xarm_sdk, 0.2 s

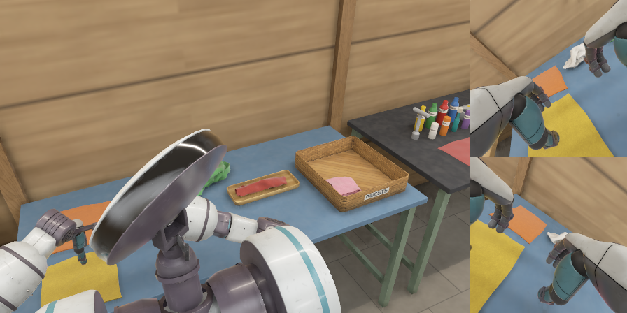R 701 56 953, 0 0 -100, 100 0 0, 60, tips 21 18 153, 30 98 155, 6 98 154. L 702 233 952, 1 -1 -100, -100 -1 -1, 60, tips 21 -18 153, 30 -98 154, 6 -98 155. Base. Camera -343 56 1898, 78 -30 -55, -38 -92 -4
right.set_servo_cartesian([700.9, 55.6, 953.3, -179.8, 0.0, 89.7])
right.set_gripper_position(428)
right.move_thumb(21.2, 17.8, 153.5)
right.move_index(29.9, 98.1, 154.5)
right.move_middle(5.7, 98.0, 154.3)
left.set_servo_cartesian([702.5, 233.1, 952.1, -179.6, -0.4, -89.7])
left.set_gripper_position(427)
left.move_thumb(21.1, -17.6, 153.1)
left.move_index(29.9, -97.7, 154.4)
left.move_middle(5.6, -97.9, 154.8)
base.move(0.0, 0.0, 0.0)

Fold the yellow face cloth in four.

right.set_servo_cartesian([701.1, 55.5, 953.1, -179.8, 0.0, 89.7])
right.set_gripper_position(431)
right.move_thumb(21.3, 17.3, 153.5)
right.move_index(29.8, 97.8, 154.5)
right.move_middle(5.8, 98.1, 154.2)
left.set_servo_cartesian([702.7, 233.1, 951.9, -179.6, -0.3, -89.7])
left.set_gripper_position(430)
left.move_thumb(21.2, -17.3, 153.1)
left.move_index(29.8, -97.8, 154.4)
left.move_middle(5.7, -98.0, 154.8)
base.move(0.0, 29.6, 0.0)
